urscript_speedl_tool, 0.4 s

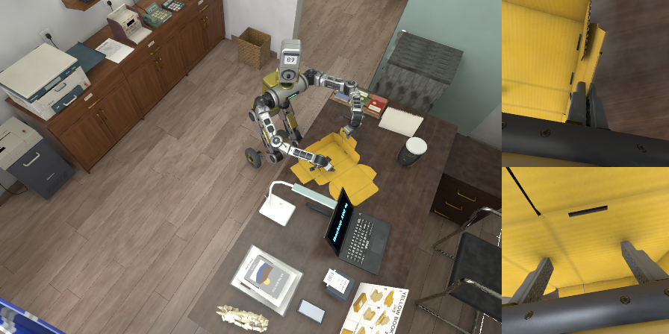R 515 1761 1060, 46 82 34, -60 0 80, 94. L 643 1647 1210, 4 100 2, 83 -4 55, 2. Base. Camera 2540, 0 86 51, 100 0 0

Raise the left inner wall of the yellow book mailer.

speedl(in_tool([0.000, 0.000, 0.000, 0.00, 0.00, 0.00]), a=5) # right
rq_move(37) # right
speedl(in_tool([0.000, -0.011, 0.002, -0.02, 0.01, 0.02]), a=5) # left
rq_move(185) # left
set_base([0.000, 0.000, 0.000])
